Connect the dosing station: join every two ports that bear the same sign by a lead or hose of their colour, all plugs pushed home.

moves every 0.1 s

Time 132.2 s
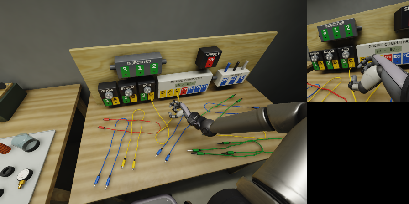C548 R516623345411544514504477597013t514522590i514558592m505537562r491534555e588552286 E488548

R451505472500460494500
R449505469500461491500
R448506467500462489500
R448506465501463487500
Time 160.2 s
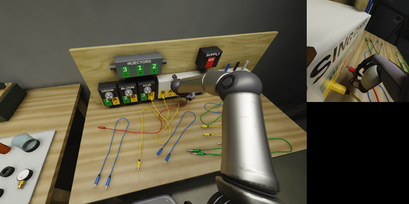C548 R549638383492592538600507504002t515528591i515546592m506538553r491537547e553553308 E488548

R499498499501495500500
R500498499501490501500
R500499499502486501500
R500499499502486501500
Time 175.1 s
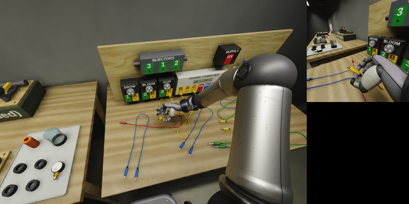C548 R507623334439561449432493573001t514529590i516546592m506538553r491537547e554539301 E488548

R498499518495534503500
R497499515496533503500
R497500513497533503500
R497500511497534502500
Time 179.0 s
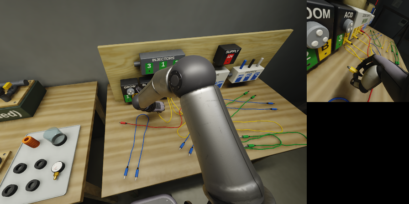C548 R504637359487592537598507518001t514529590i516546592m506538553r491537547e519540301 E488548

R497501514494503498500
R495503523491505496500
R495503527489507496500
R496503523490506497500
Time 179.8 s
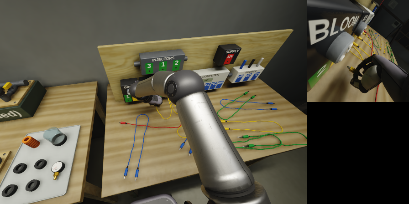C548 R502638368494597524600504509001t514529590i516546592m506538553r491537547e519552307 E488548

hold
R498499505504497500500
R497500511507495500500
R496500515507496500500
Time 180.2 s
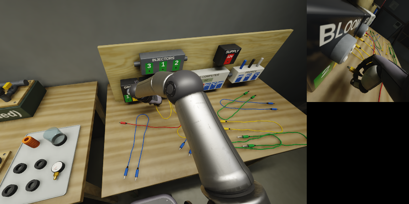C548 R502638371493596528599503513001t514529590i516546592m506538553r491537547e518552306 E488548

R496500515
R497499513
R498499510
R498499507
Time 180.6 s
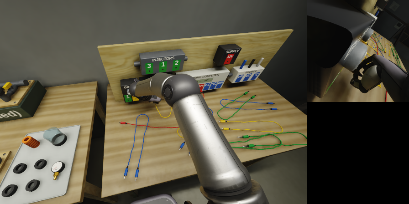C548 R501639375493595530599503513001t514529590i516546592m506538553r491537547e517555307 E488548

R498499506501500500500
R497499506504500500500t504522484
R496499505506500501500
R496499506510500501500
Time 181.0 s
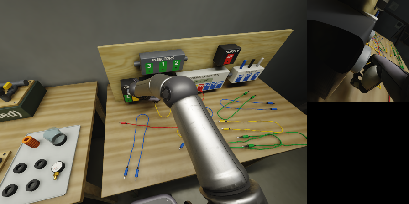C548 R500639377492594534599503513001t514529590i515547592m506538553r491537547e516557308 E488548

R495499506512500502500
R494499507511500501500
R493499509508500501500
R494498510
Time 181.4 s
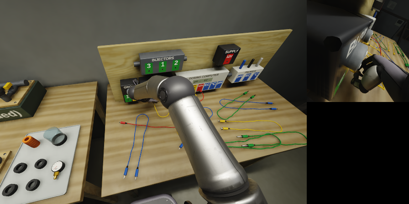C548 R499639379492589544599503513000t513530590i515548592m506538553r491537547e514556308 E488548

R495497512t505521486
R496498512
R497500509
R496501507
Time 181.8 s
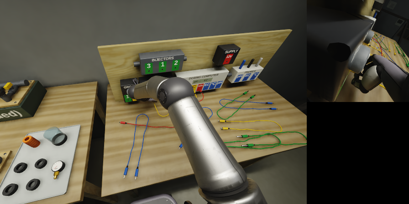C548 R499638381491589545599503513000t512530589i515548592m506538553r491537547e514557308 E488548

hold
R495502507
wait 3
R496501505
R498500502t504516491i504482488
R499500500t501506498i501493497
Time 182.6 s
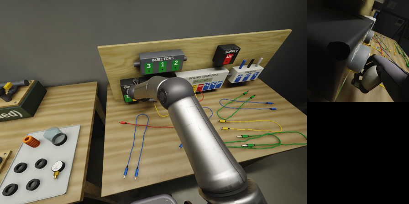C548 R499638381491589545599503513000t512530589i515548592m506538553r491537547e514557308 E488548

R499500498t500499500i500501500
R499500498t500498500i500502500
R499498498t500497500i500502500
R501490493t500496500i500503500e499487495
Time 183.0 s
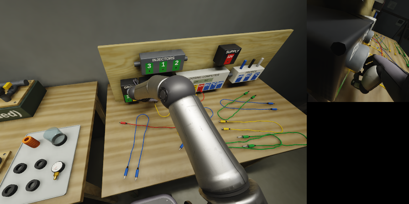C548 R499638379491589545599503514004t512528589i515551593m506538553r491537547e515556307 E488548

R502482486501500500500t501495500i500504499m500499503r500499502
R505477473503500500500t501495501i499507499m500499506r500498505
R508477459506500501500t501496501i499504499m500499506r500498505
R511479445509500501500t501498501m499500505r500499505
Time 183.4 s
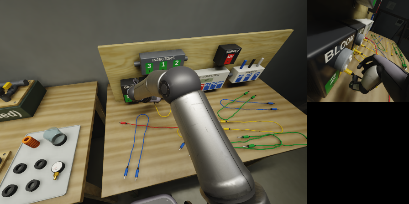C548 R501632372491587548599503514012t513522590i514558592m506536558r492535551e515545302 E488548

R514480436511501502500t501499500m499500504r500499504
R514482438511501501500e497459467
R512485447510501501500e500469473
R507491466
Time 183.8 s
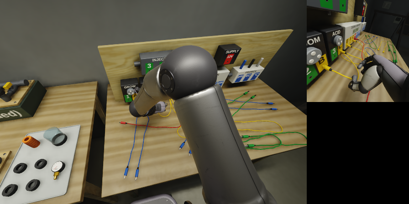C548 R505626353489580559599503514013t514522590i514558592m505536562r492534555e514530292 E488548

R504496483
hold
R500500499500500500500
R499499499
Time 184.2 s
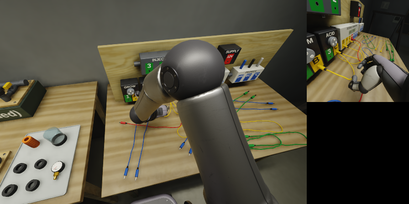C548 R506625349489579561599503514013t514522590i514558592m505536562r492534555e514528289 E488548

R499499499
R507499502502498499500
R520500508505494498500
R539499513508489497500
R557497515511483496500
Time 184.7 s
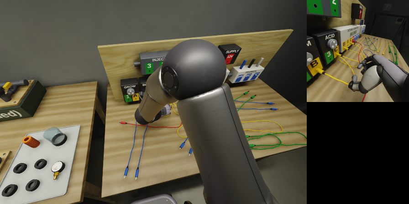C548 R512625351487576564598500519013t514522590i514558592m505536562r492534555e514528289 E488548

R570495512513479496500e534496509
R575495506512476496500e555497514
R576495500511473497500e574499514
R575495494509471498500
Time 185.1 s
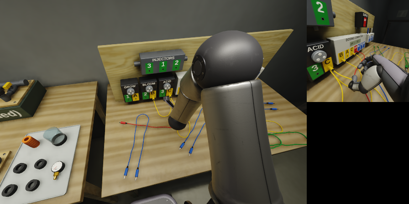C548 R536622355473567569590491543013t514522590i514558592m505536562r492534555e530526293 E488548

R575495488507470498500
R575495483505470498500
R575497480503470497500e581506476
R575500478500469497500e568510475
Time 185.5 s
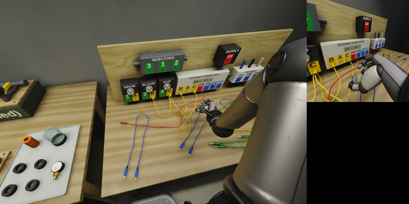C548 R561620351452563561570486570013t514522590i514558592m505536562r492534555e560527289 E488548

R574505477497469495500e553515480
R574509476493470494500e542520489
R574512477491470492500e532527500
R572516478488470490500
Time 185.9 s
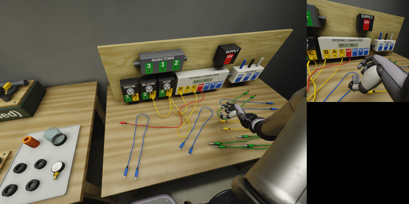C548 R586623344438568539541486590013t514522590i514558592m505536562r492534555e576534285 E488548

R568520480487471488500
R562525482486473486500
R547529486489478487500
R524533491493485491500
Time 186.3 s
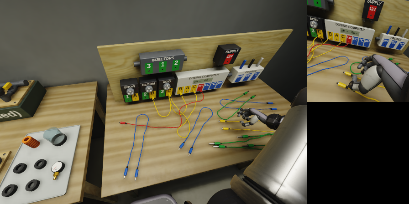C548 R607632336441581508509497600013t514522590i514558592m505536562r492534555e583548289 E488548

R505529496
R497518499
hold
R498501500
